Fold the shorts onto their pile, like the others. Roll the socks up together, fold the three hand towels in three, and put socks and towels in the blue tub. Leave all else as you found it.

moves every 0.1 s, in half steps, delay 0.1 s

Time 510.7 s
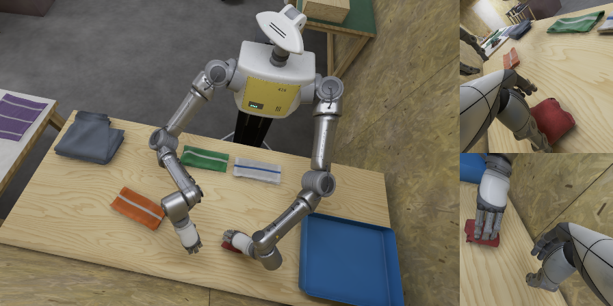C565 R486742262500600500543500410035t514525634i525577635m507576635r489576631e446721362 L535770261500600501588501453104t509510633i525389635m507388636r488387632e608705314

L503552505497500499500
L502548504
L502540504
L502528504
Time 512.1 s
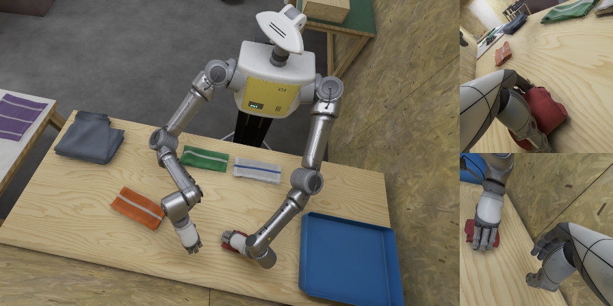C565 R486742262500600500543500410035t514525634i525577635m507576635r489576631e446721362 L535783261500600500588500452104t509510633i525389635m507388636r488387632e601708317

hold
Lt501496501i500502500m500503500r500504500
Lt501493501i500506500m500506500r500507500
Lt502490501i500508500m500510500r500510500
Lt502490500i500507499m500511500r500510500
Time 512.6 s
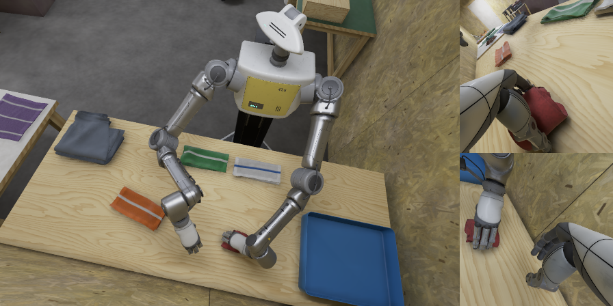C565 R486742262500600500543500410035t514525634i525577635m507576635r489576631e446721362 L535783261500600500588500453095t510505634i525394637m507392636r488392632e601708317

Lt502491500i500507499m500511500r500511500
Lt501491500i500508500m500511500r500511500
Lt502491500i500510500m500511500r500511500
Lt502490500i500511500m500511500r500511500
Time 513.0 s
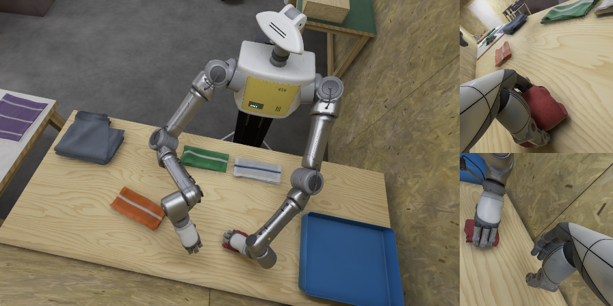C565 R486742262500600500543500410035t514525634i525577635m507576635r489576631e446721362 L535783261500600500588500453069t512492634i525406636m507408636r488408632e601708317

Lt502491500i500511500m500511500r500511500
Lt502491500i500511500m500511500r500511500
Lt502491500i500510500m500506500r500505500
Lt501491500i500505500m500505500r500505500
